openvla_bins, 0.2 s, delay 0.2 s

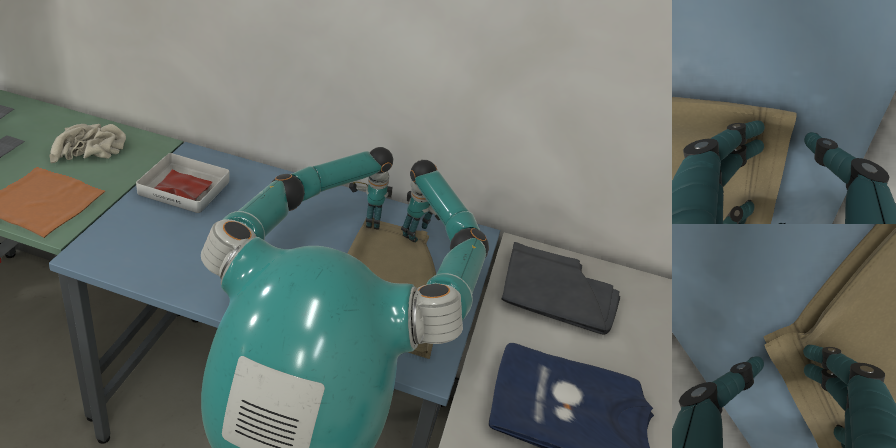R 245 19 2126, 2 68 73, -67 56 -50, 43, tips 0 -31 145, 12 29 146, -12 30 146. L 118 -20 2157, -2 67 74, 20 -72 66, 44, tips 0 31 145, 12 -29 147, -12 -30 146. Base. Camera 2093, 9 -80 -60

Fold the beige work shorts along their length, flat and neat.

126 131 124 126 125 131 93 128 128 128 128 128 128 128 128 128 127 131 124 124 128 128 92 128 128 128 128 128 128 128 128 128 128 128 128
